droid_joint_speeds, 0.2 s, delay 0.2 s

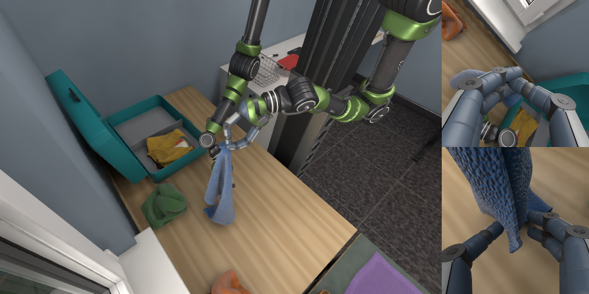R joints -19 8 48 69 -66 5, 469 66 68, 48 56 -67, 75 -66 -3, 29, tips 0 -23 146, 12 23 147, -12 22 147. L joints -16 -22 139 17 -39 133, 490 113 454, 74 1 -67, 48 -70 53, 0, tips 0 0 140, 12 0 143, -12 -2 144. Torso joints 842. Base. Camera 773 421 942, -41 -49 -77, -80 60 3

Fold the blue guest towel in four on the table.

[0.03, -0.10, 0.19, -0.05, -0.06, 0.08, 0.77, 0.000, 0.000, 0.000, 0.000, 0.000, 0.000, 0.000, 0.000, 0.000, 0.00, 0.00, 0.00, 0.00, 0.00, 0.00, 1.00, 0.000, 0.000, 0.000, 0.000, 0.000, 0.000, 0.000, 0.000, 0.000, 0.000, 0.000, 0.000, 0.00]
